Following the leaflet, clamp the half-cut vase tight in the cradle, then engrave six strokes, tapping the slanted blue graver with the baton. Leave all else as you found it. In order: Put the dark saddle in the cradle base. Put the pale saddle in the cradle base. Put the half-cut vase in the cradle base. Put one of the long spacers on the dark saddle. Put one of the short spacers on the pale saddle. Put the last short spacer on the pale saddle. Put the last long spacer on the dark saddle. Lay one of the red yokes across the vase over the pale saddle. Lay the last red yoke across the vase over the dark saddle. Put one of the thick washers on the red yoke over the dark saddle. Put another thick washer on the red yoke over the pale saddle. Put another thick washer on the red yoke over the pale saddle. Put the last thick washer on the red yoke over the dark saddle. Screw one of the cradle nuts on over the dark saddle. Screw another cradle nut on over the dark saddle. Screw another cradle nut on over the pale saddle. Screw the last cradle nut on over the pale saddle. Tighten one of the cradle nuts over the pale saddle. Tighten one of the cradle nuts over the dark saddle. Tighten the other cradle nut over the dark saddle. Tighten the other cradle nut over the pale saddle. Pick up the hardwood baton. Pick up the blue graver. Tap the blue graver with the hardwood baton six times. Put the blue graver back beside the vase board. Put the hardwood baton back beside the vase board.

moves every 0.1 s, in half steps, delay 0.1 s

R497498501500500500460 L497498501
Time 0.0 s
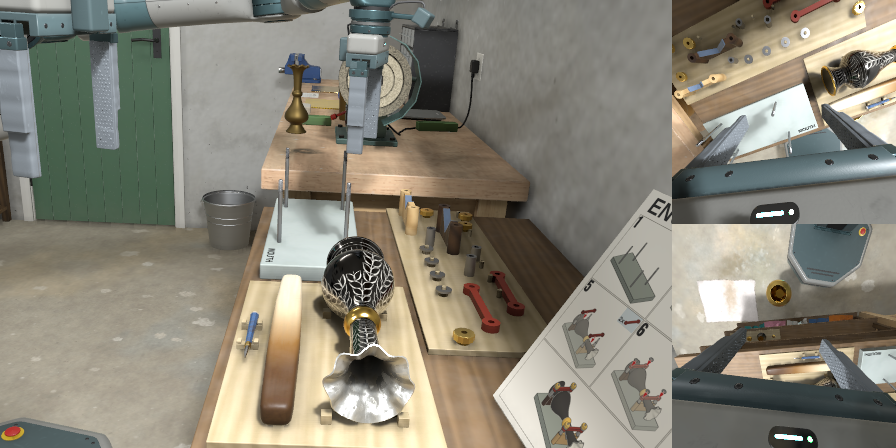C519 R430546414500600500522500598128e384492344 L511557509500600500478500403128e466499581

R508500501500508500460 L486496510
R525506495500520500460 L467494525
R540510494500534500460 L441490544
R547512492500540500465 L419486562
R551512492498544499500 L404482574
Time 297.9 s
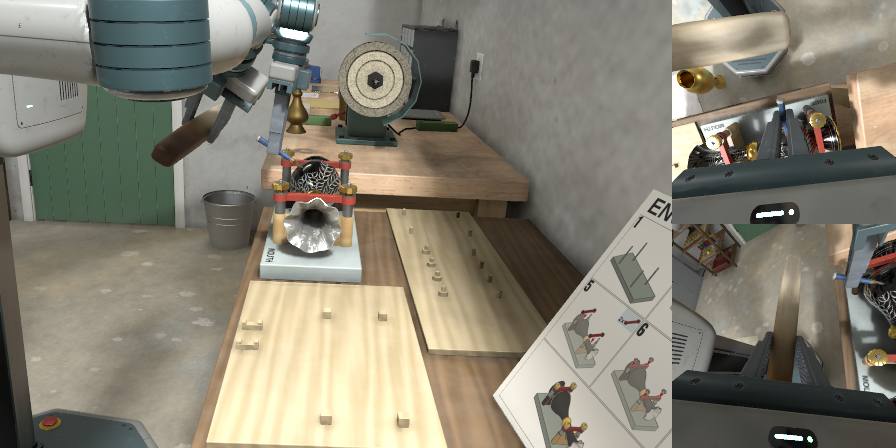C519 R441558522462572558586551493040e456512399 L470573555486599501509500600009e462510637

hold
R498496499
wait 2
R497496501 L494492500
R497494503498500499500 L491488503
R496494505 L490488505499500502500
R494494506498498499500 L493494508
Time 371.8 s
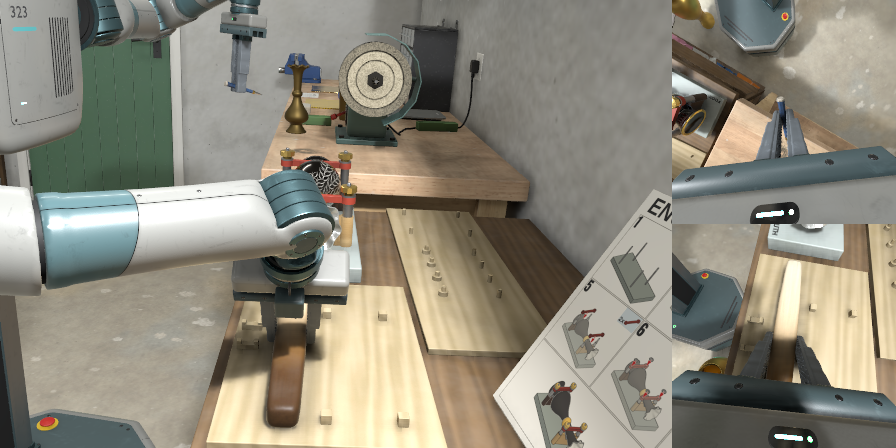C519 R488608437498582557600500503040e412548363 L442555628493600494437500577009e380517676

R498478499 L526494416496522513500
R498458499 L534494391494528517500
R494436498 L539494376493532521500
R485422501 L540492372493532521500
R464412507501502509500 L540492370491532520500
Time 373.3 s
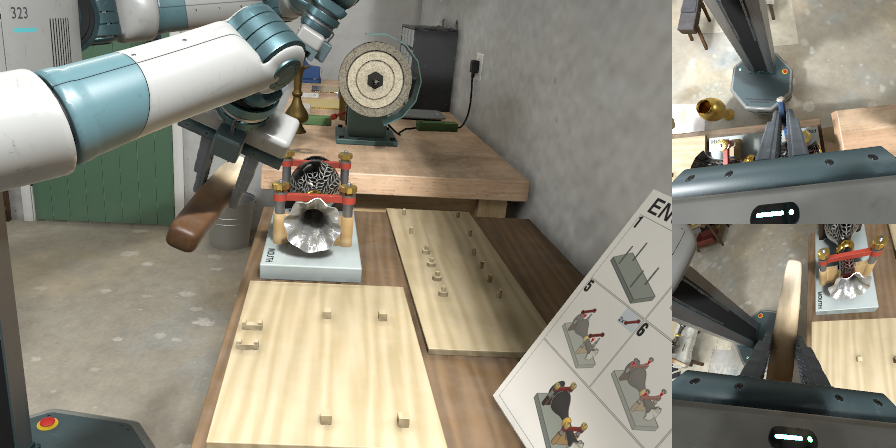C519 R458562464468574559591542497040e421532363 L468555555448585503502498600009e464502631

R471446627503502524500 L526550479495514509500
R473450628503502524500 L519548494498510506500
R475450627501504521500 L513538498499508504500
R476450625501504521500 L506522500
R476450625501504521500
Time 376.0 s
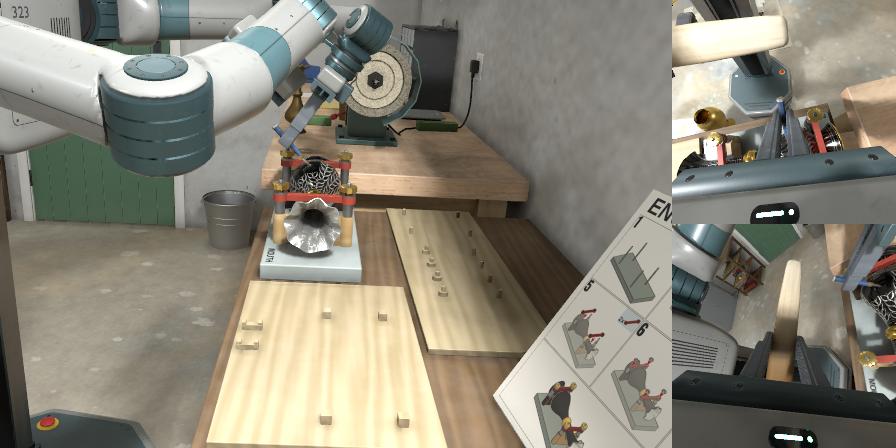C519 R454549522447558562570571494040e456531405 L475569555445583505508500600009e469511625

R652654485
R596600489
R490494499496506499490
R394392507493510496490
R356352510493508496490e497418446 L490496499500500500500
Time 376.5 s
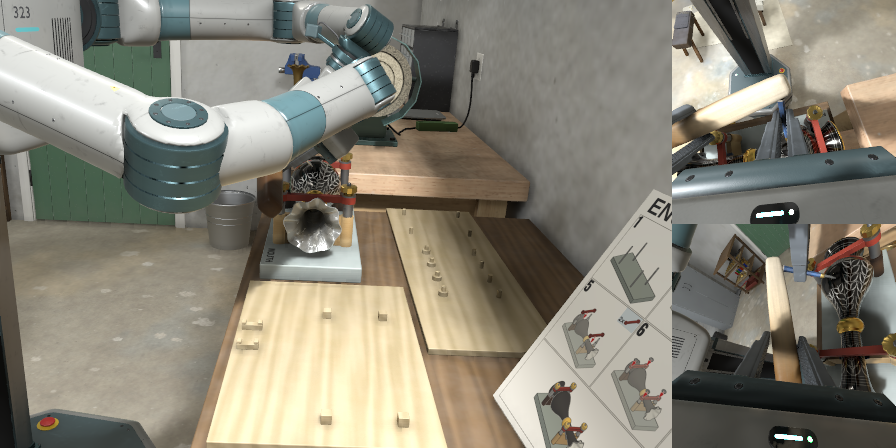C519 R468563521444555562569572498044e456538409 L476569555445583505509500600009e469511625

R389392504494504498460e499432464
R443444500e501464485 L498498499
hold
hold
hold
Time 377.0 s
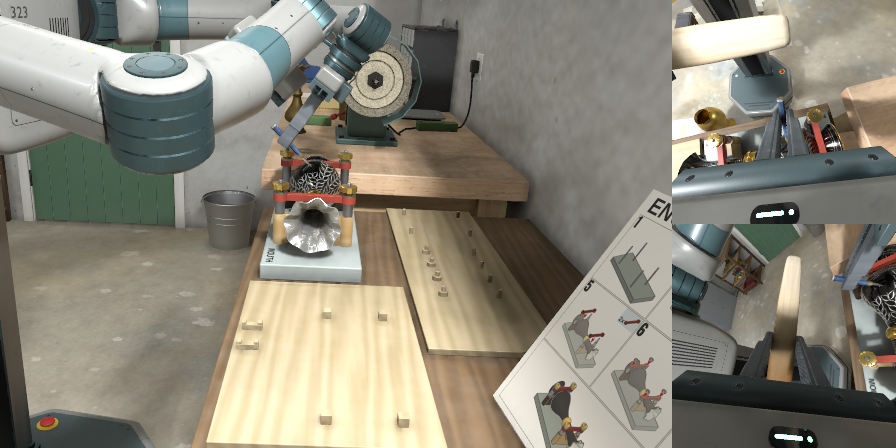C519 R452547522447558562570571494040e456530404 L475569555445583505509500600009e469511625

R494496498
hold
hold
hold
hold
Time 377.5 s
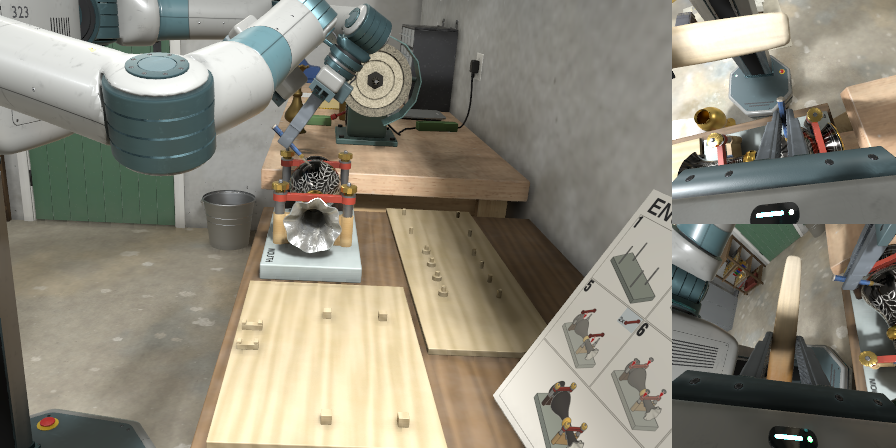C519 R451547522447558562570571494040e456530404 L475569555445583505509500600009e469511625

hold
hold
R497494497
hold
hold
hold
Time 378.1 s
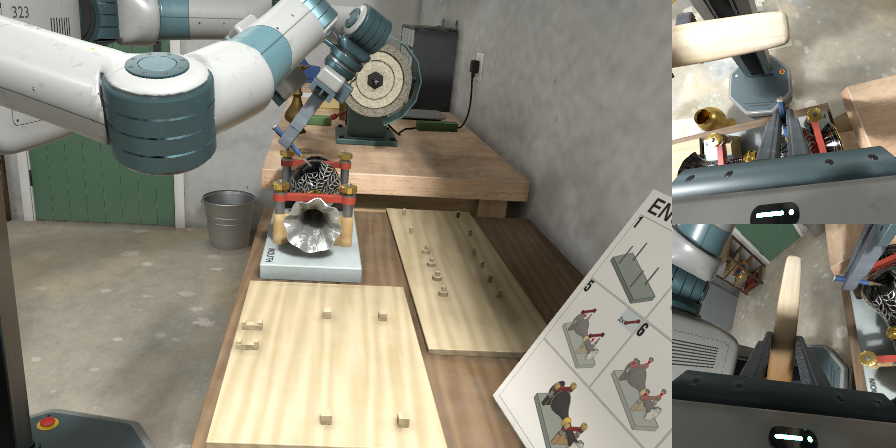C519 R451547522447558562570571494040e456530404 L475569555445583505509500600009e469511625

R494484492 L494484492
R492470485 L492470485
R489464482 L491464482
R489468484 L490468484e506480489
R491478489 L493480489
hold
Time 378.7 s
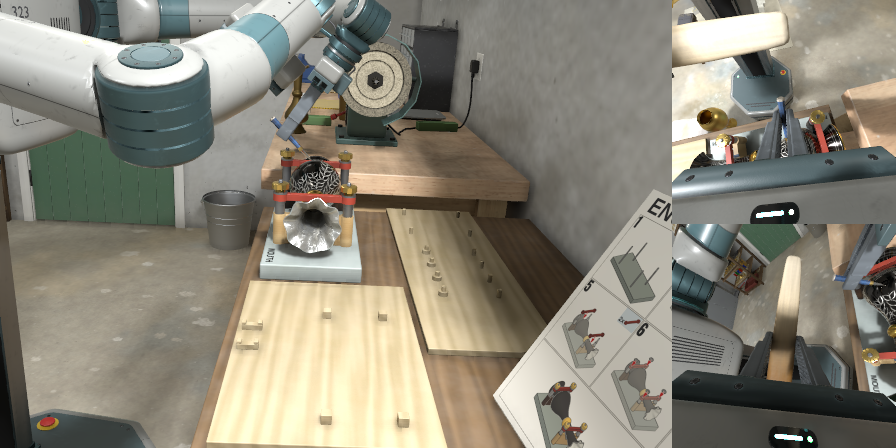C519 R450542519447558562570571494040e455527402 L474564553445583505509500600009e470508624

hold
hold
R499498479 L496498499
R500498456
R507502422501500498500
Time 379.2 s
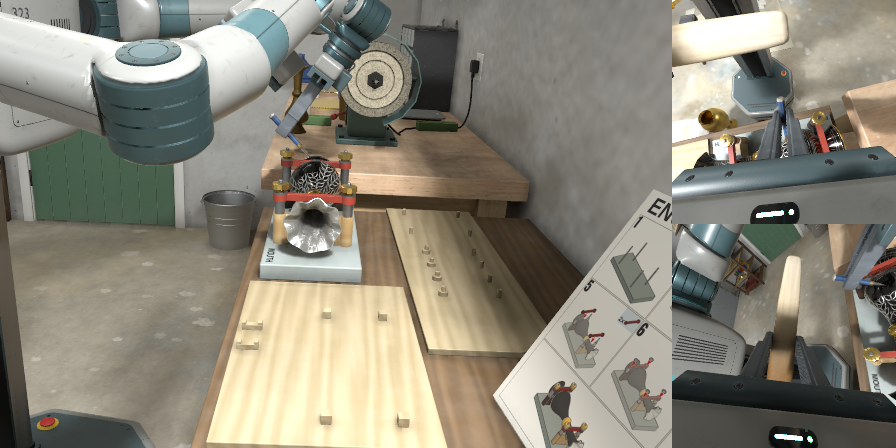C519 R450541516447558562570571494040e454527400 L474563552445583505509500600009e470508624

R515506397502500494500
R528514381499498483500
R540522378497496472500
R549530381495494463500
R557534384495492458500e454486441
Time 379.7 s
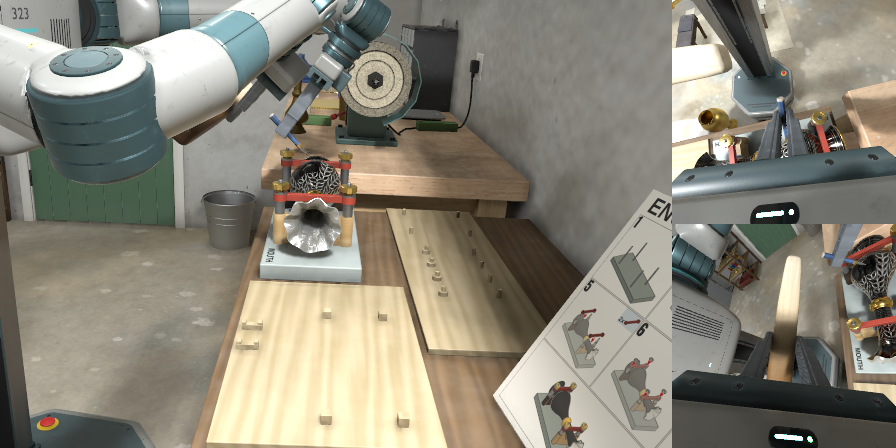C519 R456544495453563561578563495040e443527384 L474563552445583505509500600009e470508624

R563536386495492458500e452490442
R565534385495494458500e449492443
R565534385495494458500e450496448
R565534385495494458500
R565534386495494458500
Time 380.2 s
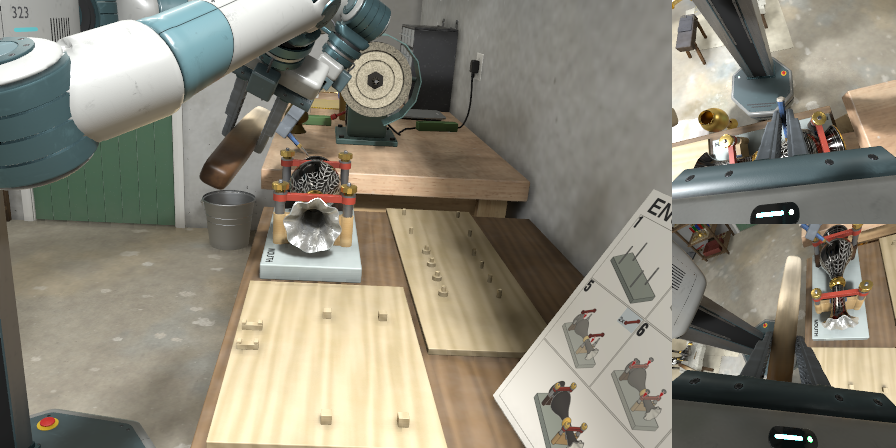C519 R470552470472577557593536498040e432526371 L474563552445583505509500600009e470508624

R564536388495494458500
R561544396493494456500
R554556406495494456500
R543576421495496469500 L497498501
R530596434497498482500
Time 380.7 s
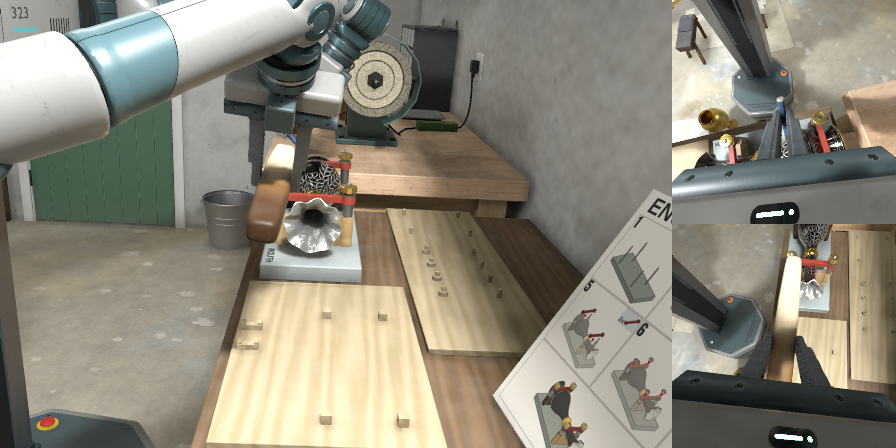C519 R483563447495584553600505502040e419530362 L474563552445583505509500600009e470508624

R519612454
R510620470
R502620482e481546500
R499616485
R497602489
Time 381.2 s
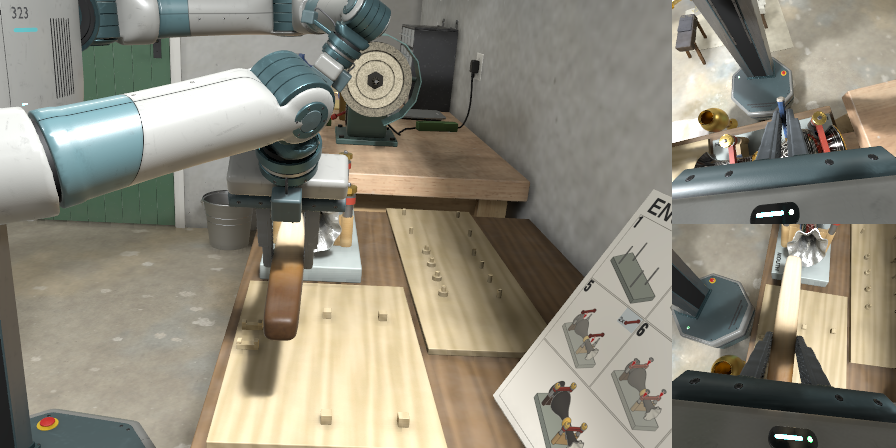C519 R487590438498585553600500502040e414540361 L474563552445583505509500600009e470508624

R497586491
R498566493
R497548497
R498534499
R497526501498500499510
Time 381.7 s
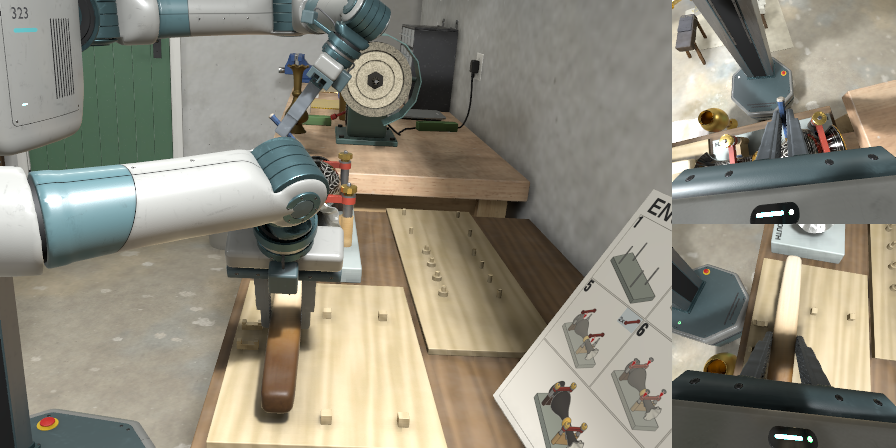C519 R486605437499585553600500502040e412546362 L474563552445583505509500600009e470508624

R498516499
hold
hold
hold
R497498501
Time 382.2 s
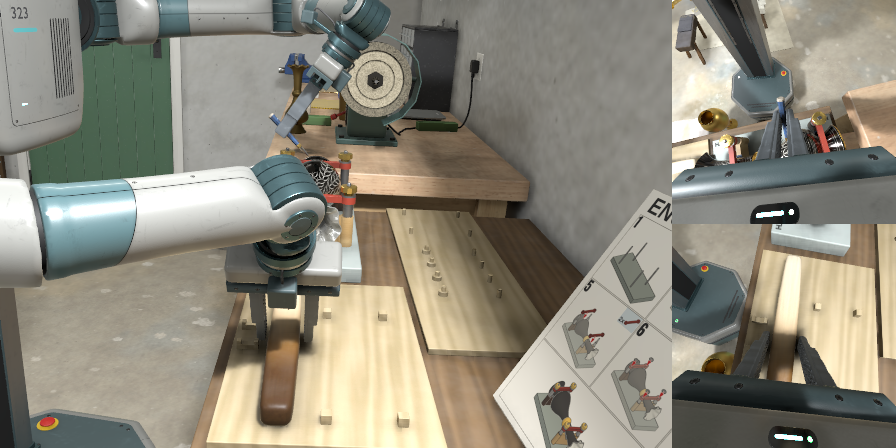C519 R486607437499585552600500502050e412547362 L474563552445583505509500600009e470508624

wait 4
R499498502
hold
hold
R499478502 L499494479
R500456500 L500490456
R501424492 L499488426498504499500
R502408475496500499500 L498488409497508497500
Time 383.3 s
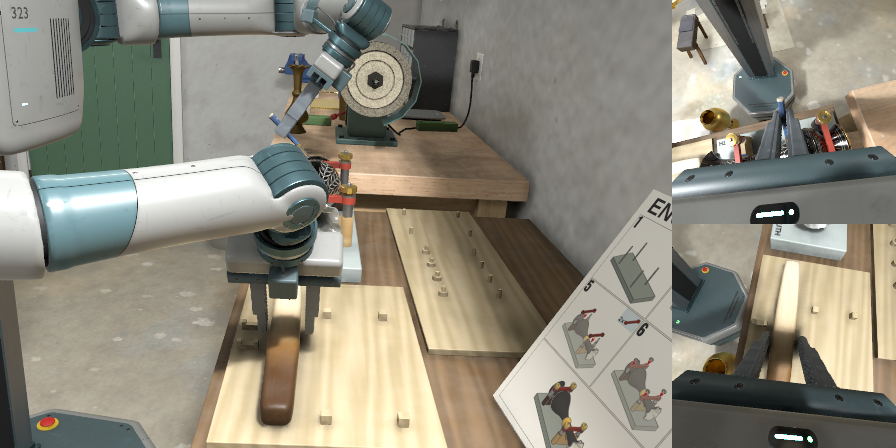C519 R487599436499585552600500502050e412545362 L474562544445583505510500600009e473507619

R505418441487500500500 L498492403490520491500e538490418
R510440406477500499500e502448486 L498494403485530487500
R512460380473500500500e500452487 L498498405482538484500
R515468370471500499500e499454489 L498498405482540484500
R514472368468500500500e501460492 L498500405482540484500
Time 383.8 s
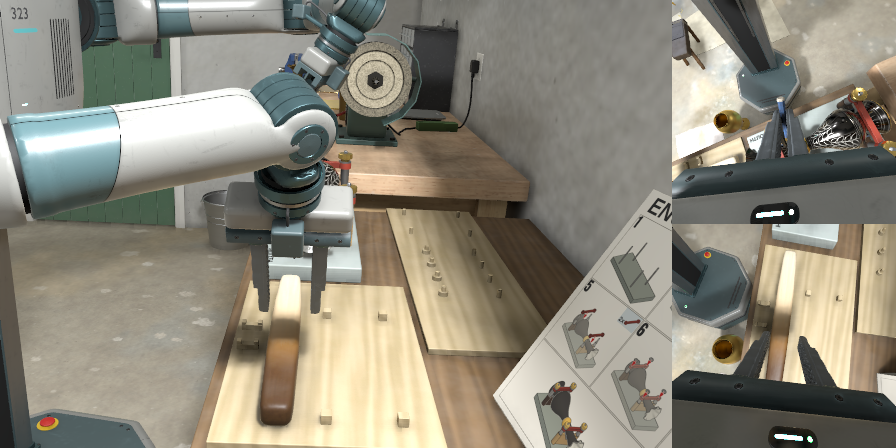C519 R489588415500593537600500502050e411534358 L474561523455589509534508594009e480505601

R514474368468500500500e504464495 L500500405482540484500
R516472366468500500500e502462494 L500500405480540483500
R516470368469500498500e505468497 L500500405480540483500
R515470370469500498500e505468497 L500500405480540483500
R514472374469500498500 L500500405480540483500
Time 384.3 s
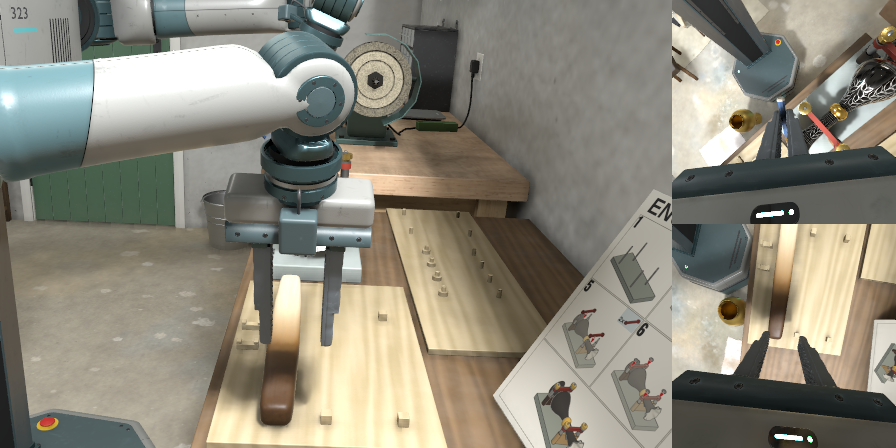C519 R493583388500598518600500502050e410526356 L474561504467594508559514580009e484504582

R514474387471500499500 L498502405480542483500
R511476403475500500500 L498500403482542484500
R509482427481500500500 L498500403483540482500
R504486449485500499500 L498500403483540482500
R503492472 L498500403480540483500e497500425
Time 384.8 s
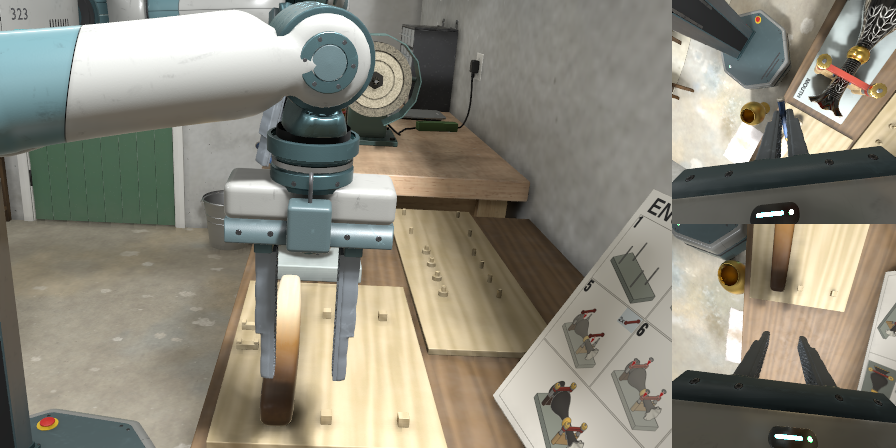C519 R495579368500600502600500502050e411522356 L474562482481598504582513556009e485505564

L498498403480540483500e495498427
R499496497 L499502407480542483500e493500437
L498510411480542483500
L500518418480540483500
L499530420482536484500
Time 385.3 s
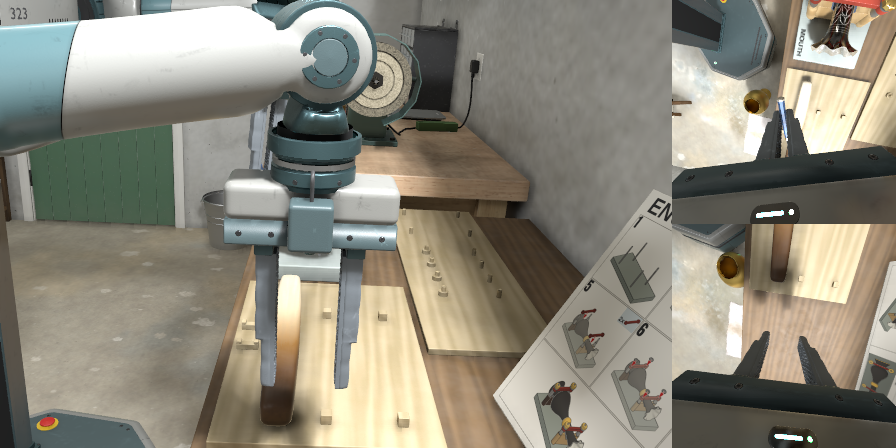C519 R495579366500600500600500502050e411522356 L474564462493600494596508526009e483505550

L500552424485530487500
L500574424490522491500
L499598432492516493500
L498614441494514494500
L500620449493512496500e485576461
